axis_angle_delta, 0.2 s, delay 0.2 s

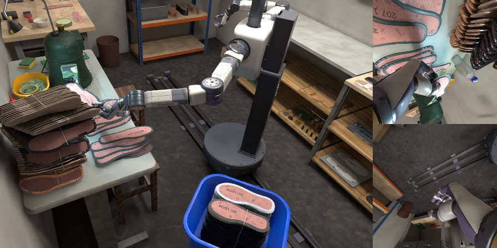R 460 -564 884, 92 -23 -31, -30 8 -95, 21, tips 15 29 125, 21 65 125, 4 65 125, -12 65 122, -28 67 109. L 515 788 905, 98 14 13, -12 -9 99, 0, tips 15 -37 124, 21 -52 125, 4 -51 125, -12 -49 122, -28 -50 109. Base. Camera -268 1544 1706, 30 -70 -65, -89 -44 6

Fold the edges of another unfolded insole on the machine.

right position: 0.0 0.0 0.0; thumb: 0.0 0.0 0.0; index: 0.0 0.0 0.0; middle: 0.0 0.0 0.0; little: 0.0 0.0 -0.1
left position: 0.3 1.1 0.1; rotation: 0.00 -0.01 -1.00 5.3; thumb: 0.1 -1.4 -0.5; index: -0.1 0.7 -0.3; middle: 0.0 0.2 -0.1; ring: 0.0 0.2 -0.1; little: 0.0 -0.1 0.0
base: 0.0 0.0 0.0
